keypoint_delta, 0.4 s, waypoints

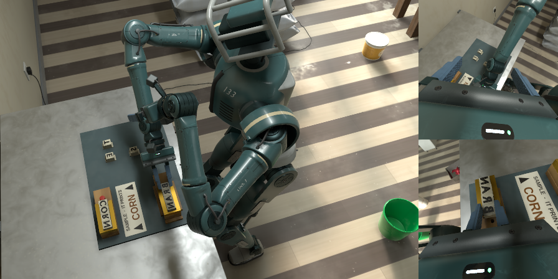R -146 1158 706, 23 63 -74, -95 0 -31, 27. L -176 881 794, -54 66 52, 77 13 63, 110. Base. Camera 1231, 0 79 61, 100 0 0

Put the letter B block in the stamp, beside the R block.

R501500497475498490526498507 L500500500 B500500500
